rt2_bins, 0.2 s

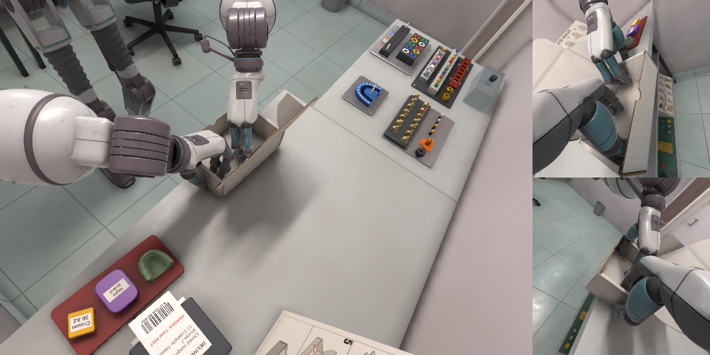R 694 -199 880, 16 4 -99, 8 100 6, 22, tips 21 40 152, 30 83 155, 6 82 154. L 686 -50 874, 19 10 -98, -57 82 -3, 67, tips 21 -14 153, 30 -102 155, 6 -102 154. Base. Camera 926 -480 1498, -18 50 -85, 80 58 18

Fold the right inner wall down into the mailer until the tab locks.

0 128 129 126 125 128 128 201 128 128 128 128 129 128 128 129 128 128 128 128 128 128 128 103 128 128 128 128 127 128 128 128 128 128 128 128
